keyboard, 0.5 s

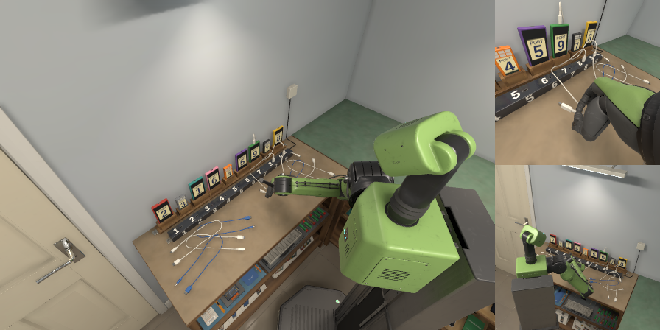R 68 967 747, -38 92 1, 35 14 92, 0, tips 17 41 106, 19 54 108, 6 45 63, -10 43 56. Base. Camera 1041, -2 72 70, 100 3 0

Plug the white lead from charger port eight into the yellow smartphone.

> r50
